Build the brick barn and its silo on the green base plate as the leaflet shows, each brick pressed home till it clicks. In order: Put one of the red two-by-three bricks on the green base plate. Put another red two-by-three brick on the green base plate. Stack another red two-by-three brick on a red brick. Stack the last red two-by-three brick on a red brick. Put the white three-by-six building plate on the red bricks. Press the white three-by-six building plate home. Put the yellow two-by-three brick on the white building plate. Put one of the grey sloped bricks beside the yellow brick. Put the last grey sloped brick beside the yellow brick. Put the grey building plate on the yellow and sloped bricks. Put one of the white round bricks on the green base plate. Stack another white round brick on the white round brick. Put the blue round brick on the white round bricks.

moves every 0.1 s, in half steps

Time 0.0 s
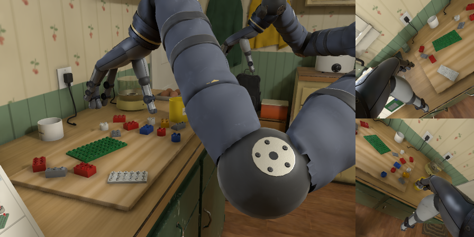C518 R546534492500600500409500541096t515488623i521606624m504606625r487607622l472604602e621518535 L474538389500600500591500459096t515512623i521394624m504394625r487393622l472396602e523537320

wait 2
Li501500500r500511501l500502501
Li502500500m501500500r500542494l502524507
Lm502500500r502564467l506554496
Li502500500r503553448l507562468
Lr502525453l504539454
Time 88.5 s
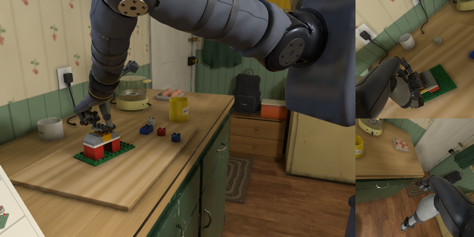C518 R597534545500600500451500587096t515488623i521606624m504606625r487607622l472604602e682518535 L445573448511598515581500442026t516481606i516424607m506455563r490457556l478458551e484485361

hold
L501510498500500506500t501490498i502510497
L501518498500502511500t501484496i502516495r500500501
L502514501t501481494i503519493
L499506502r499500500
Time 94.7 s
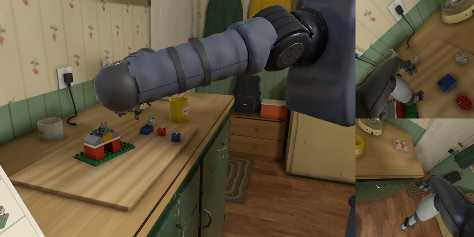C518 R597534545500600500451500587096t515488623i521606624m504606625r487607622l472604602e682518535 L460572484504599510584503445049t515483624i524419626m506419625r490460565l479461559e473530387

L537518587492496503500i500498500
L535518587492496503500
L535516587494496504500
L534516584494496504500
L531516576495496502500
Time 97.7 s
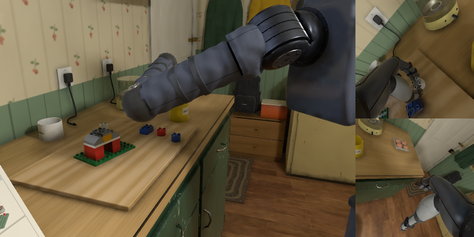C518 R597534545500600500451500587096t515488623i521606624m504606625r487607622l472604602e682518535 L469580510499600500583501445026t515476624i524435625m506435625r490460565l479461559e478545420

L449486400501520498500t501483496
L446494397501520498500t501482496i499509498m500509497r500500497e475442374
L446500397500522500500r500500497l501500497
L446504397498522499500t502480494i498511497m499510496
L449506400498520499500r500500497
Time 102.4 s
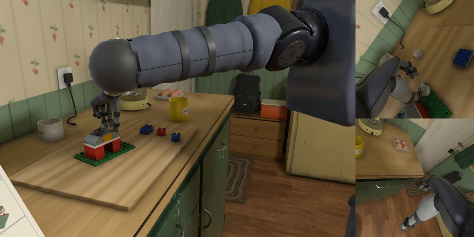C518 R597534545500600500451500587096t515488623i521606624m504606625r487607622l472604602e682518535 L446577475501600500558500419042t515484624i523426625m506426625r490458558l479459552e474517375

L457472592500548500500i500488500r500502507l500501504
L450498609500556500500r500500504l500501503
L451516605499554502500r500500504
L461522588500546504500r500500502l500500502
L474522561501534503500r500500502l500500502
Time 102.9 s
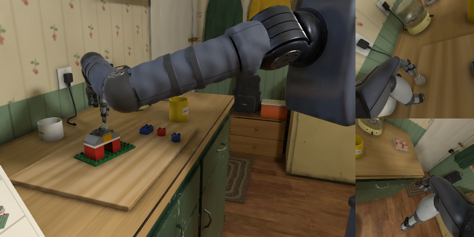C518 R597534545500600500451500587096t515488623i521606624m504606625r487607622l472604602e682518535 L434579501501600500517499402056t515489624i523418625m506418625r490459564l478461556e472534404

L483518536501522503500r500500502
L489510515501510503500l500500502
L496504505r500501501
Ll501500502
Lr500501501
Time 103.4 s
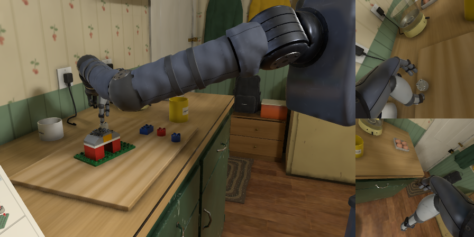C518 R597534545500600500451500587096t515488623i521606624m504606625r487607622l472604602e682518535 L432581504500600500510500401056t515489624i523418625m506418625r490460565l479461559e473536412

Lt500495500i500504500m501504500
L499508497500502500500i500505500m501505500e499496497
L497518497t500495500i500505500m500505500
L497524497500502500500t500496500i500505500m500505500
L501528498t500496500i500505500m500505500
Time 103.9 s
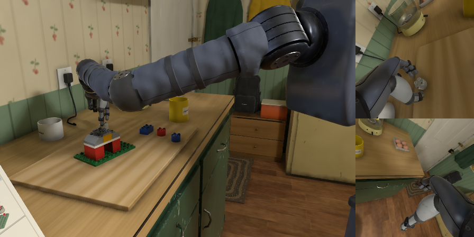C518 R597534545500600500451500587096t515488623i521606624m504606625r487607622l472604602e683518535 L432584504500600500509500400045t515484624i523423625m506424625r490460566l479461560e473536412

L500526500t500496500i500505500m500505500
L500520500t500496500i500505500m500505500
L500510500t500496500i500505500m500505500
Lt500496500i500505500m500505500
Lt500496500i500505500m500505500
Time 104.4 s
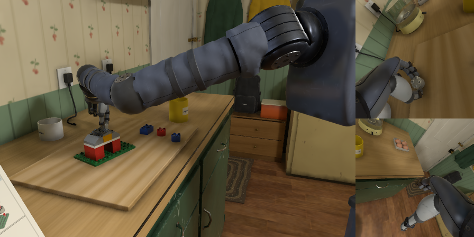C518 R597534545500600500451500587096t515488623i521606624m504606625r487607622l472604602e682518535 L432588503500600500509500400030t515478624i523432625m506432625r490460566l479461560e474538413

Lt500496500i500505500m500505500
Lt500496500i500505500m500505500
L503498499t500499500i500501500m500501500
L507490490500508500500t501489498i499504499m500505498r500500499l500500499
L509480478500518500500t502478494i499508497m499509496r500500497l500500497
L518472458502534501500t503472491i498512496m499512494
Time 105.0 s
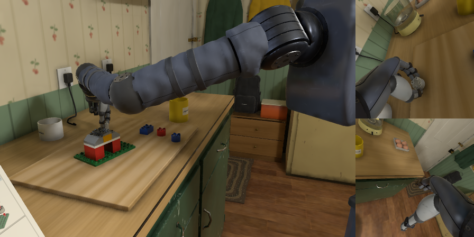C518 R597534545500600500451500587096t515488623i521606624m504606625r487607622l472604602e682518535 L433586501500600500503500400025t515475624i523435625m506435626r490460565l479461559e473537411

L529472441500548500500r500500497
L536472426500560500500t502473491i498514495m500514494r500500497l501499497
L541472419500568500500
L542474416500570500500r500500497
L540476417498568499500r500500497l500500498
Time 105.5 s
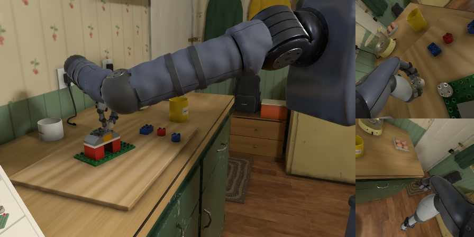C518 R597534545500600500451500587096t515488623i521606624m504606625r487607622l472604602e682518535 L442578483499600501451500413024t515474624i523436625m507436625r491460561l479460555e472533398

L535484428499560497500
L529492443499548497500i498513496m499513495r499499497l500500498
L517506466499528497500
L506518485498512499500
L502516496r500499499l500499499e499498502
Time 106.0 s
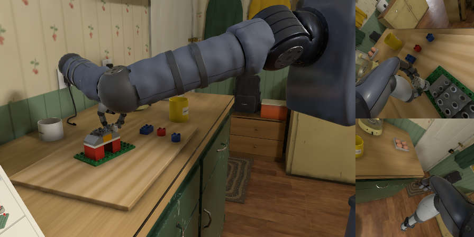C518 R597534545500600500451500587096t515488623i521606624m504606625r487607622l472604602e683518535 L448578470499600501424500435024t515474624i523435625m506436625r490459557l479460552e472531393

hold
hold
Li499514496r500499499l500499499
L502500501498500499500
L502506501496504498500
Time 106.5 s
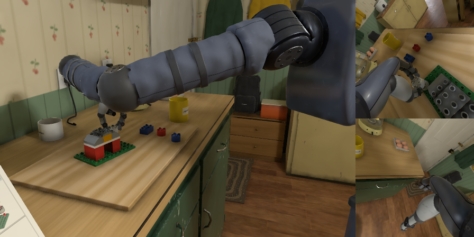C518 R597534545500600500451500587096t515488623i521606624m504606625r487607622l472604602e683518535 L448579470500600500424500436023t515474624i524435625m506436625r490458556l478458551e472531393

L501512503494506498500
L501510503
L499506502
hold
L502500496
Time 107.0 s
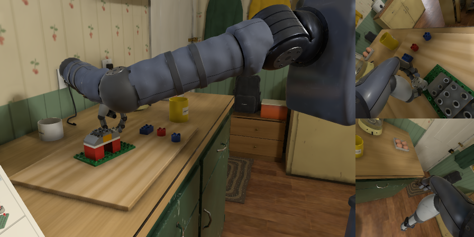C518 R597534545500600500451500587096t515488623i521606624m504606625r487607622l472604602e683518535 L449581470501600498422499438023t515474624i525436625m506436625r490458556l478458551e472532396

L503500497
L504502502
L500502504
L498502506
L496502500
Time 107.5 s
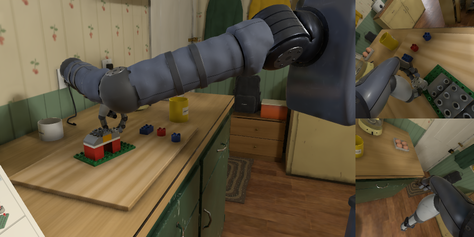C518 R597534545500600500451500587096t515488623i521606624m504606625r487607622l472604602e683518535 L449581470501600498422499438023t515474624i525436625m506436625r490458556l478458551e472532396

L495502496
L500502494
L504504495
L503510499
L501518503
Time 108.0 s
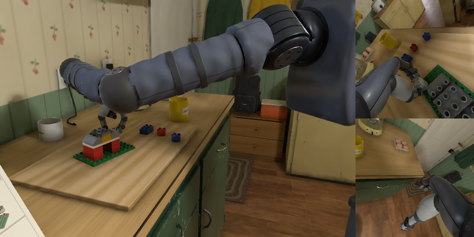C518 R597534545500600500451500587096t515488623i521606624m504606625r487607622l472604602e683518535 L449581470501600498422499438023t515474624i525436625m506436625r490458556l478458551e472532395

L501524503
L499526502
L499526502
L499522502
L499512502
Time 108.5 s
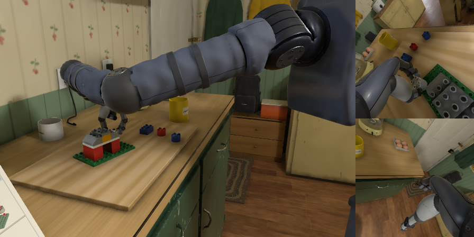C518 R598534544500600500451500587096t515488623i521606624m504606625r487607622l472604602e683518535 L449582470500600499422499437023t515475624i525437625m506437625r490458556l478458551e472533396

L499500502
L499500502
L499500502
hold
hold
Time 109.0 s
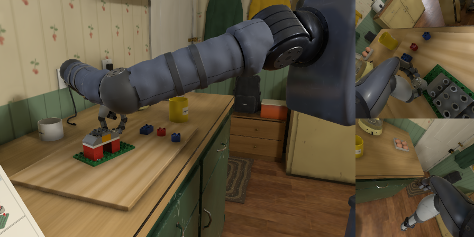C518 R597534545500600500451500587096t515488623i521606624m504606625r487607622l472604602e683518535 L449582470501600498422499438023t515475624i525436625m506436625r490458556l478458551e472533396

Lt502479494i498510497m500510496r500499500
L502500501t501493499i499503499m500504499
L502500501498500499500t500501500i500499500m500499500r500501500
L501498498t500502500i500498500m500498500r500501500
L501484498t500503500i500497500m500497500
L506464500t500503500i500496500m500496500
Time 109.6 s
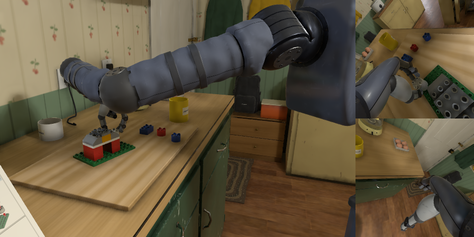C518 R597534545500600500451500587096t515488623i521606624m504606625r487607622l472604602e683518535 L449579470501600497422499438030t515478624i525433625m506433625r490458556l478458551e472532396

L523444503t500510500i500487500m500487500r500501502l500502504
L545440506t500511500i499485500m500485500r500501506l500501503
L574456510502500501500l501502506
L597480513
L607502513m500498500r500500502l500500503e504488465
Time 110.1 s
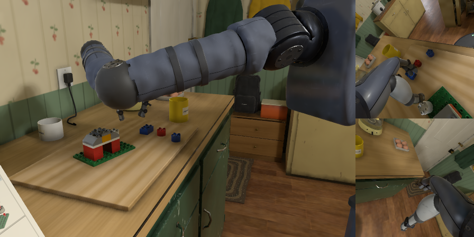C518 R597534545500600500451500587096t515488623i521606624m504606625r487607622l472604602e683518535 L464569472500600498422498438056t515489624i524418625m506418625r490459562l479460556e472528389

L609518516503500499500r500500502l500500502e504490471
L607530515l500500502
L603536513r500500502
L590536512r500500502
L576532510503500499500
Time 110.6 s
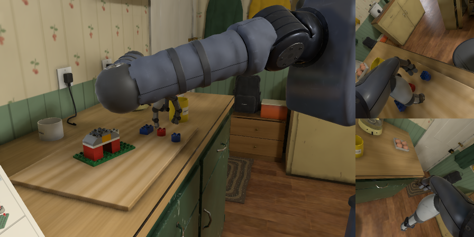C518 R597534545500600500451500587096t515488623i521606624m504606625r487607622l472604602e682518535 L493577476500600499422499438057t515490624i524418625m506417625r490459565l478460559e473529386

L553526507r500500502
L534520506l500501501
L516512503t500499500
L506504500
hold
hold
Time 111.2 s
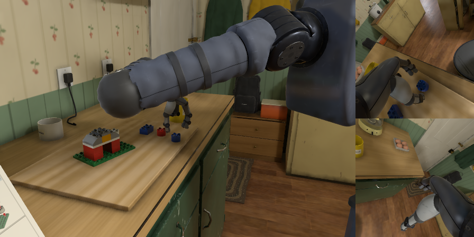C518 R597534545500600500451500587096t515488623i521606624m504606625r487607622l472604602e682518535 L500581477500600500422500438056t515489624i524418625m506417625r490459566l478461560e474532386

L496508498500498500500t500495500i500505500m500505500
L493516497
L495524496t500495500i500505500m500505500
L498526499502500501500t500496500i500505500m500505500
L500526500t500496500i500505500m500505500
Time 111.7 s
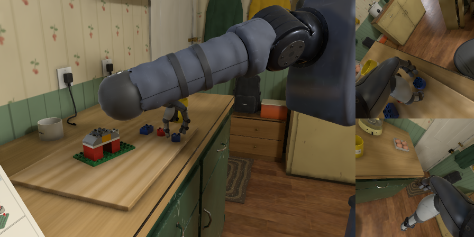C518 R597534545500600500451500587096t515488623i521606624m504606625r487607622l472604602e682518535 L498586477500600500422500437043t515483624i524425625m506424625r490459566l478461560e474532386

L500520500t500496500i500505500m500505500
Lt500496500i500505500m500505500
Lt500496500i500505500m500505500
Lt500496500i500505500m500505500
Lt500495500i500505500m500505500
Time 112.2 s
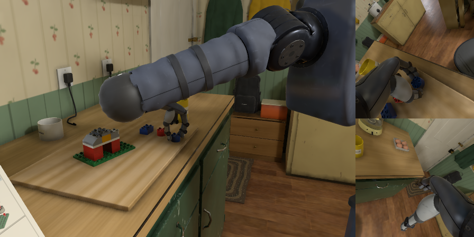C518 R597534545500600500451500587096t515488623i521606624m504606625r487607622l472604602e682518535 L499588477500600500422500437030t515477625i524432625m506432625r490459566l478461560e475533386

Lt500495500i500505500m500505500
L498500499t500495500i500505500m500505500
L490490498500502500500t500495499i500503499m500502499
L477480497500504500500t501484496i499507498m500506497r500500497l501499498
L455472494500508500500t502474492i498511496m500510495
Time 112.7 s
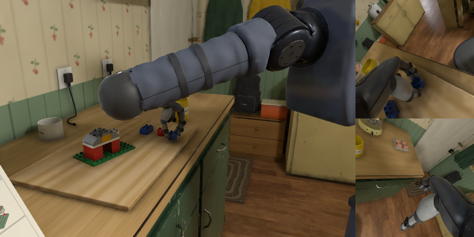C518 R597534545500600500451500587096t515488623i521606624m504606625r487607622l472604602e682518535 L496586477500600500422500438025t515475625i524435625m506434625r490459566l478461560e474532386

L432470491500510500500t503472491i498513496m499512495l501499497
L414468488500514500500t503472491i498515496m499514495r500500497l501500497
L404468485500516500500
L400468486498516499500r500500497l500500498
L399468488498516499500t503472490i497514495r499500497l500500498
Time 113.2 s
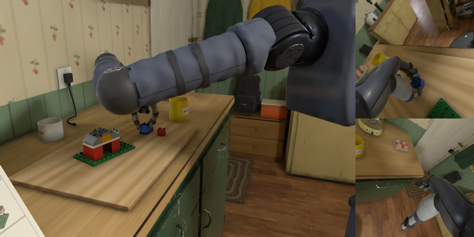C518 R597534545500600500451500587096t515488623i521606624m504606625r487607622l472604602e683518535 L471577473501600500414501449023t515474625i524436626m506435625r491460561l479460555e473531389

L399470488500516500500
L401474487499516502500r500500497l500499498
L416482488499514502500
L436490492499510502500
L463506495497506501500r500499498l500499498
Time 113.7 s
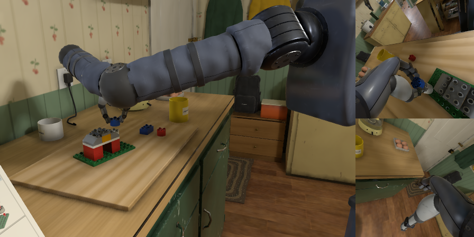C518 R597534545500600500451500587096t515488623i521606624m504606625r487607622l472604602e682518535 L449572470501600501408501460023t515474624i523435626m506435625r491460558l479459553e471531401

L486516498
L498512499499502502500
Lr499498499
hold
hold
L500506500497498501500
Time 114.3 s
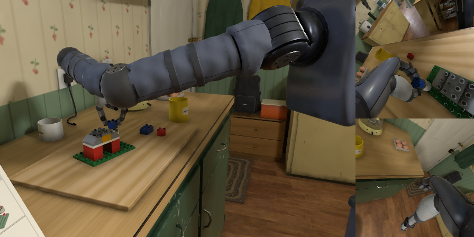C518 R597534545500600500451500587096t515488623i521606624m504606625r487607622l472604602e682518535 L449574470500600500408500461023t515474624i523435626m506435625r490457556l478459551e471531403

L502512501496496500500
L501512503496496500500
L499506502
L499502497
L502502496
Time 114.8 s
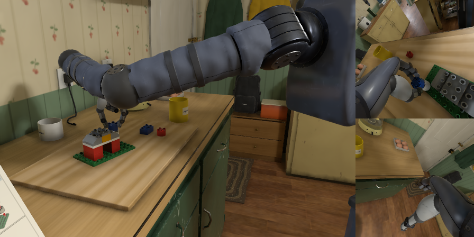C518 R597534545500600500451500587096t515488623i521606624m504606625r487607622l472604602e682518535 L449576470500600498409499459023t515474624i523435626m506435625r490457556l478459551e472532403

L503502497
L504502502
L500502504
L498502506
L496502500
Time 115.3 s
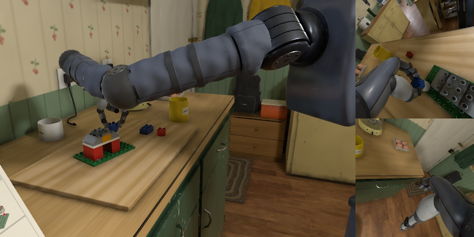C518 R597534545500600500451500587096t515488623i521606624m504606625r487607622l472604602e682518535 L449576470500600498409499459023t515474624i523435626m506435625r490457556l478459551e472532403

L495502496
L500502494
L504504495
L503510499
L499518502
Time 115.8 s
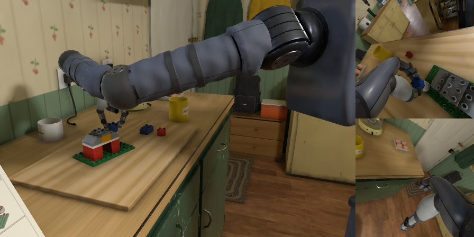C518 R597534545500600500451500587096t515488623i521606624m504606625r487607622l472604602e682518535 L449576469500600498409499459023t515474624i523435626m506435625r490457556l478459551e472532402

L499526502
L499528502e503504499
hold
hold
L497512501
